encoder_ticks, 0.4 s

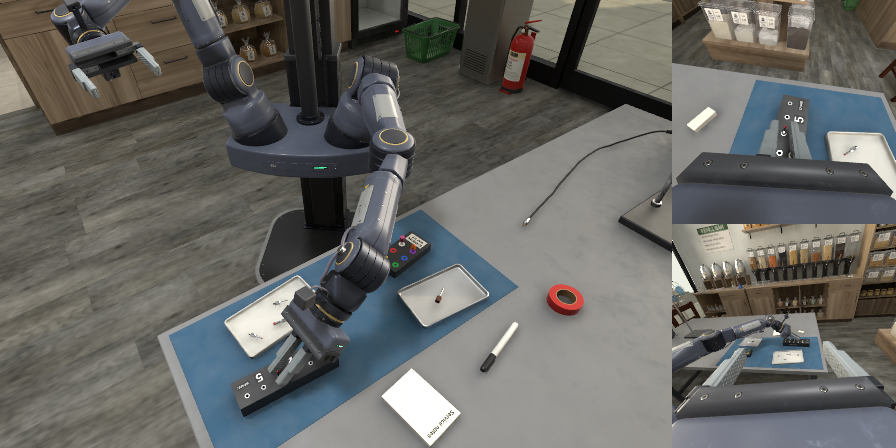R joints 7 -7 -18 107 62 66 77, 443 -246 378, 64 74 -22, 75 -66 -3, 110. L joints 10 89 73 17 126 -51 -54, 827 95 50, 55 -57 -62, -72 -70 0, 15. Torso joints 419. Camera 1160 258 701, -73 -12 -68, -12 99 -4
2130,1968,1848,3269,2759,2800,2924,110,2161,3056,2880,2238,3484,1465,1435,15,419

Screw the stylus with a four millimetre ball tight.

2130,1968,1848,3268,2759,2801,2924,110,2207,2973,2676,2501,3332,1690,1921,15,419
